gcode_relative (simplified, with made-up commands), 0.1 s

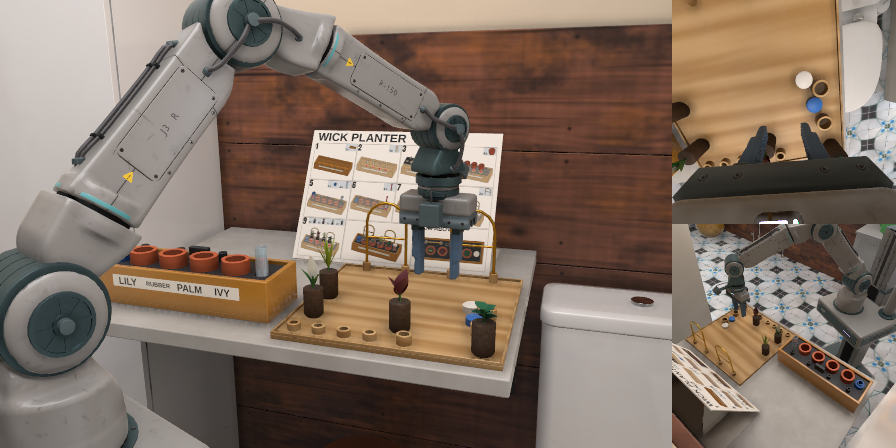R 628 -115 99, 0 0 -100, 26 -97 0, 47. Camera -190 -641 427, 72 65 -25, 67 -75 -2

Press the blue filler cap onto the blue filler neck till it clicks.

G91 G1 X7.8 Y-14.8 Z-10.3 A0.0 B-0.2 C-0.3 S46.8
